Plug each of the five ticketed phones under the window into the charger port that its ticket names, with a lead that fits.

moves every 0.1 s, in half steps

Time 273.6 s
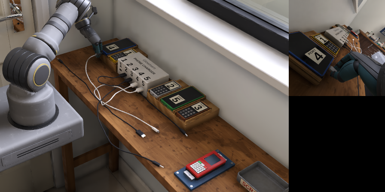C537 R462713603512599511556503417006t512530604i514549604m502549605e450636546

R506494501484498519500
R506496501489498513500
R504496500
R504498500t503526488i503483492m501492496
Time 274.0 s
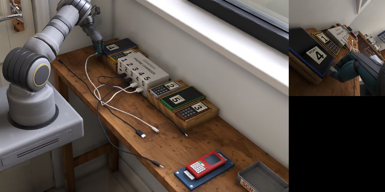C537 R462712603504600505557502418006t512530604i514549604m502549605e450639547

Ri503482492
Rt504529485i503480490m501491495
Rt504532483i502478489m502489495
R504498500500500500500t505532482
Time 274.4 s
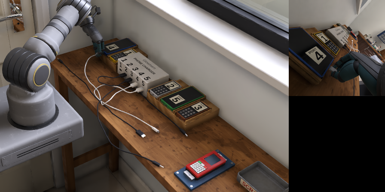C537 R462712603504600505557501418005t511531603i517549605m502549605e450640547

Rt505531483
R502498502t505529484i499479489m500488494
Rt505527486i499481490m500488494
Rt506528486i499480491
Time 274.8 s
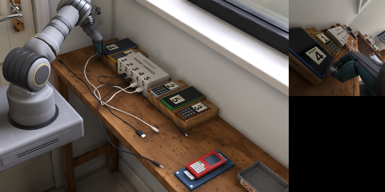C537 R462712603504600504557501418005t511532603i517549605m502550605e450640547

Rt506527487m502489495
R502498502500502500500t508537476i499472485m502484492
R502498502500508500500t510543467i499467479m502481490
R502498502500512500500t510543465i499466478
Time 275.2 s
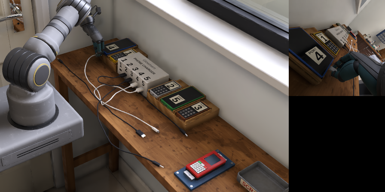C537 R462712603504600504555501416004t511532603i518549605m502549605e449640548

R502500502500516500500t510544465m502481489
R502500500502514500500m502480489
R500500502502512500500
R502498502502508500500
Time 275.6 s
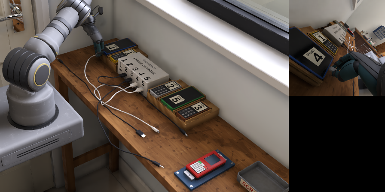C537 R462712603504600504549501413004t510533603i518549605m504550606e449642548

hold
hold
hold
R500500502502508498500
R500500504502516496500
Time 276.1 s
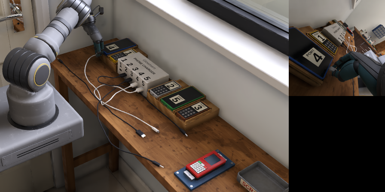C537 R462712603504600504547501412004t510533603i518549605m504550606e449643549

R500500504502522496500
R500500504502522496500
R499498506502516498500i497465477m500478487
R501498506
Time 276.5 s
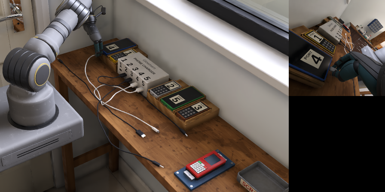C537 R462712604507600504536501407003t509534603i518549605m504551606e448645550

R503498506
hold
R506498505
hold
hold
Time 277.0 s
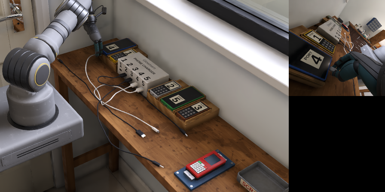C537 R462712604506600504534501406003t509534603i518549606m504551606e447646550

R506500505
R507500507
hold
R507498509
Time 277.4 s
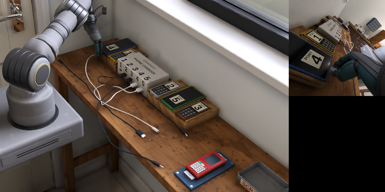C537 R462712604506600503534501406003t509534602i518549606m504551606e447647550

R509498509
hold
hold
hold
R509500509500504498500
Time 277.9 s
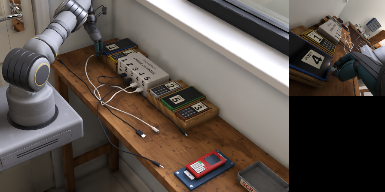C537 R462712604506600503534501406003t509534602i518550606m503551606e447647551

R509498511498510496500
R509498513497516494500
R509498513497516494500
R509498511496514496500
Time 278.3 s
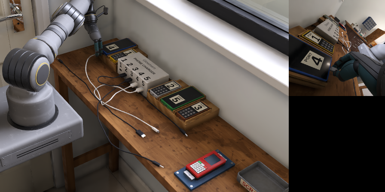C537 R462712605508600500527498404003t508536602i518550606m503553607e443653553

R511498509500510496500
R511498509
R511498509
Rt515537469i496462475m501475486
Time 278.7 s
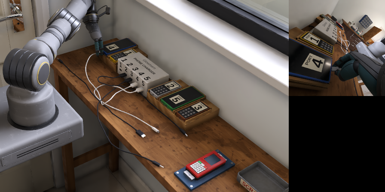C537 R463712605510600499522496402000t504541599i519551606m503552607e440658554

Rt516535471
hold
hold
Rt517532475i496464477m501478489
R502498502t514523485i496471484m501483491
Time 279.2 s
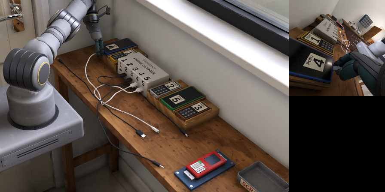C537 R463712605510600499522497402000t502544598i519551606m503551606e439658554

R502498500t511501501i498489495m500495497
R500498498500496500500t509483506i499503499m501503499
R498500496500492502500t510480505i499506499m502506499
R498498496500488502500t510481504i499506500m501506500
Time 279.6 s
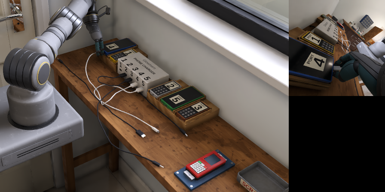C537 R463712605510600499523497403005t508534602i519552605m503552605e441656554

R499498494500486504500t505490502i499505500m501505500
R501496494500482504500t504493501
R499496492499478506500i499500500
R497494492499472506500i500498500m500499500
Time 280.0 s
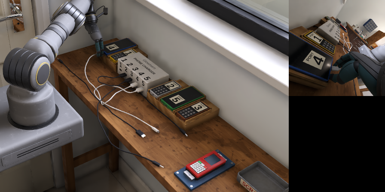C537 R463712605507600500533497406024t513522604i517558605m504558605e445650552

R495492489499470508500
R493490491499468508500t500501500m500498500
R491490491499468508500t498503500
R491490491499472508500
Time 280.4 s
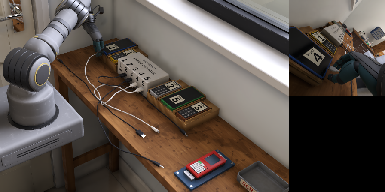C537 R462711603503600500549498413023t514521605i518556605m504557605e448644549

R491492491499478506500m500499500
R495494491500486504500
R496496496t500501500i500499500
hold
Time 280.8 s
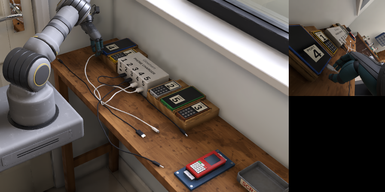C537 R460710602501600500557500418021t513523605i518556605m504556605e449640548

hold
hold
Ri500498500
hold
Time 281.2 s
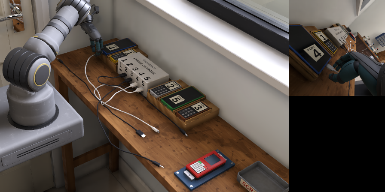C537 R460710602501600500558500418020t513523605i518556606m504556605e449640548

R504500500500502500500
R510502503496508498500i500498499
R513506507494512497500
R513508507492516497500
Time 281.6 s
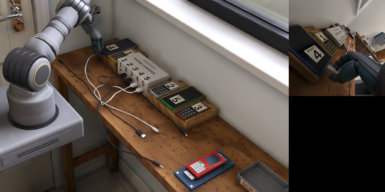C537 R461711603501600498555498416019t513523605i518555605m504556605e448642549

R512506505494514497500
R506502503496510498500i500501500
hold
hold
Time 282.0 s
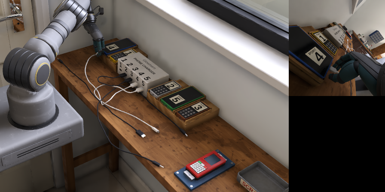C537 R462711604502600496549495413019t513523605i518555605m504556605e446647551

Rt500505500i500496501m500495500
Ri500496500
Rt500505500i500495500m500495500
Rt500505500i500494500m500500499
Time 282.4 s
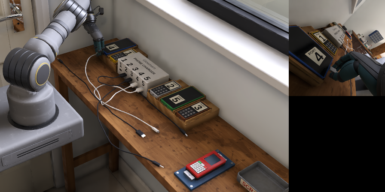C537 R462712604503600495549495413013t513527605i518552606m504553606e446647551

Rt500505500i500499500
Rt500502499i500498499m500499499
Rt502519492i499485494m500491497
Rt505536478i498472486m500484494
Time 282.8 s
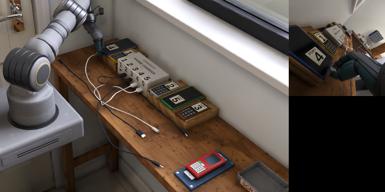C537 R462712604503600495549495413008t513531604i518551606m504552605e446647551

Rt508545464i497465477m501481490
Rt509544464
Rm502482490
Rt510544464i497466477
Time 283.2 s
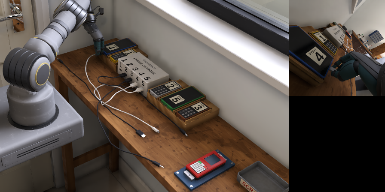C537 R462712604503600495549495413004t512533603i518549605m502550605e446647551

Ri497465477
R502498500
hold
R502500502
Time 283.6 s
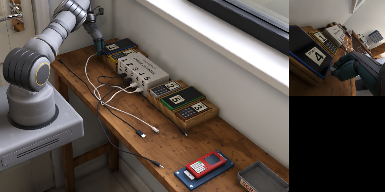C537 R462712604502600495549495413004t512533603i518549606m504550605e446648551

hold
hold
hold
R502498502502506498500
R504498504504510496500
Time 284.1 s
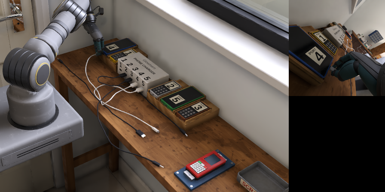C537 R462712604503600495549495413004t512533603i518550606m504550605e445648551

R503498506507516495500t510544464m500480490
R505500507507518495500
R507500509507518495500
R507498509507516495500
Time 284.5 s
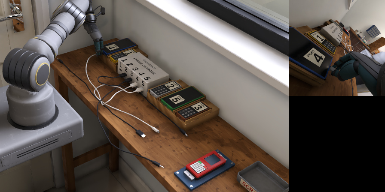C537 R462712604505600497541496409004t511534603i518550606m504551606e444650552

R509498509507514495500
R511498509
R511498509504506496500
hold
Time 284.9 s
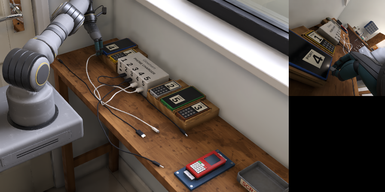C537 R462712605507600499534497406004t511534603i519550606m504552606e443652553

hold
Ri496463476m500478488
hold
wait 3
R511498509
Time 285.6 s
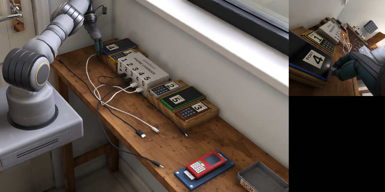C537 R462712605507600499533497406004t510535603i519550606m503552606e443652553

hold
hold
hold
hold
R508498505502500500500t511539470i497465479m501479489
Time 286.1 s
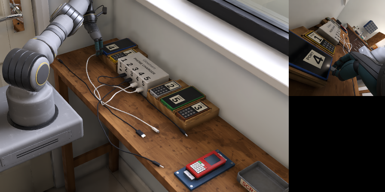C537 R462712605507600499533496406004t510535603i519551606m503553606e443652553

R506498503t507523488i498479490m501488494
R502498500t504498500i499497498m500498498
R500498498500498500500t503489502i500504499m500502499
R498498496t503488501i501504499m500503499
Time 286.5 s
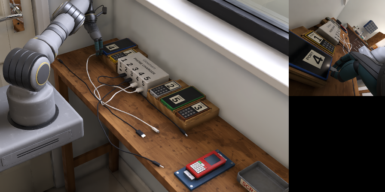C537 R462712605507600499533497406010t512531604i517553606m503554606e444651552

Rt502489501i501504499m501502499
R497498494502496502500t500496500
R497496494502492502500i500500501
R497494492501482506500t500502500i500499500
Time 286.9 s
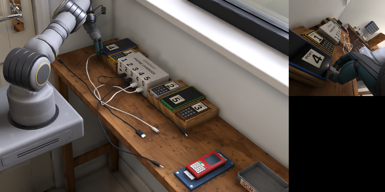C537 R462711604506600500536497407021t513522604i518556606m504556605e445649552

R497494492499472508500m500500501
R497494492501466510500t500501500e514454485
R495494491499466508500e510456481
R497494492499472508500
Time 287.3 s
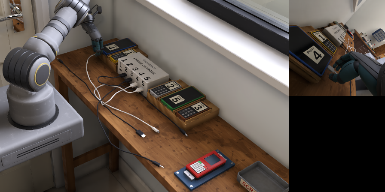C537 R461711603502600500552499415019t513523604i518555605m504556606e447642549

R497494492499480506500
R499494494500488504500
hold
R500498498
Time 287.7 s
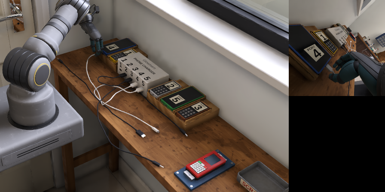C537 R460710602500600500558500419019t513523604i518555605m504556606e448639548

hold
hold
R506502503498506498500
R511506507496512498500
R515508512494516495500
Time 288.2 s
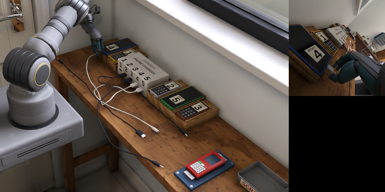C537 R461711603501600499555498417019t513523604i518555605m504556606e448641549

R513508509492516495500
R508504505494512495500
hold
hold
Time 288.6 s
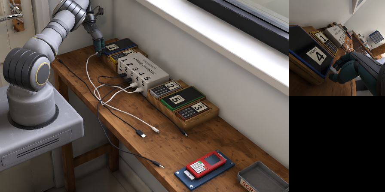C537 R462712604502600496550495413019t513523604i518555605m504556606e445647551

Rt500502500i500499500m500497499
Rt500504500i500497500m500494499
Rm500495500
Rt500504500i500497500m500496500
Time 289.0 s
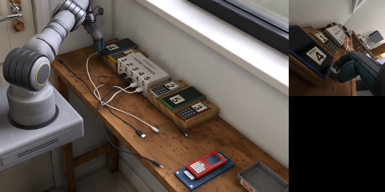C537 R462712604503600495550495413012t513527604i518552605m504551605e445647551

Rt500504500i500497500m500502500
Rt500504500i500497501
Rt500499500i500496500
Rt500509497i499494498m500495499
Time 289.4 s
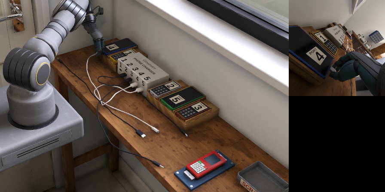C537 R462712604503600495550495413011t513528605i518551606m504553605e445647551

Rt503529485i498482490m500488495
Rt507543469i498472482m500483491
Rt509544465i500469480m501483491
Rt509543466
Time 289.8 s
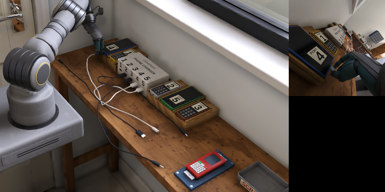C537 R462712604503600495550495413004t513532603i517550604m500547603e445647552

Rt509543466
R502498500t508543465i499468480m504485493
Rt508544465
R504498502502506498500
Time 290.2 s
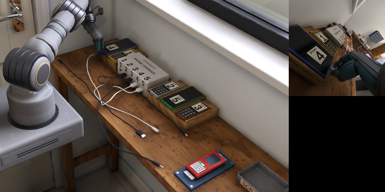C537 R462712604503600495550495413004t513533603i517550605m503548604e444648552

R506498503504514496500i498467479m502483491
R508498505507520495500
R510498505509522493500
R509500507507520493500
